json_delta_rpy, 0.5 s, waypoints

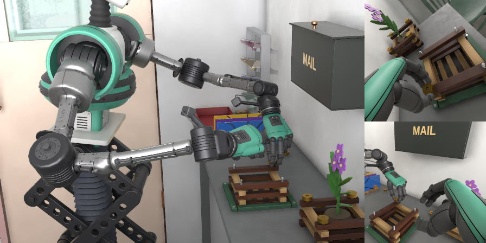R 454 -297 212, 7 70 -71, 84 34 43, 32, tips 15 23 125, 24 71 126, 6 70 125, -10 40 66, -22 39 59. L 548 -49 88, 0 1 -100, -26 96 1, 18, tips 15 -31 124, 24 -65 125, 6 -63 125, -10 -41 58, -21 -40 52. Base. Camera 402 -1432 641, -8 95 -29, 100 8 -4

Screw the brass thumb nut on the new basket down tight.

{"right": {"position": {"x": 0.0, "y": 0.2, "z": 0.0}, "thumb": {"thumb_x": 0.1, "thumb_y": 0.1, "thumb_z": 0.0}, "index": {"index_x": 0.0, "index_y": 0.2, "index_z": 0.0}, "middle": {"middle_x": 0.0, "middle_y": -0.4, "middle_z": 0.0}, "ring": {"ring_x": 0.0, "ring_y": -0.2, "ring_z": -0.7}, "little": {"little_x": 0.2, "little_y": 0.0, "little_z": 0.0}}, "left": {"position": {"x": 0.4, "y": -1.3, "z": -0.1}, "rotation": {"roll": -0.1, "pitch": 0.0, "yaw": 5.8}, "grip": 0.23, "thumb": {"thumb_x": 0.2, "thumb_y": 2.5, "thumb_z": 0.3}, "index": {"index_x": 0.2, "index_y": -3.3, "index_z": -0.1}, "middle": {"middle_x": 0.0, "middle_y": -3.4, "middle_z": 0.1}, "ring": {"ring_x": 0.1, "ring_y": 0.7, "ring_z": 0.2}, "little": {"little_x": 0.6, "little_y": 0.5, "little_z": 0.3}}, "base": {"forward": -0.1, "left": -0.1, "turn_left": 0.0}}
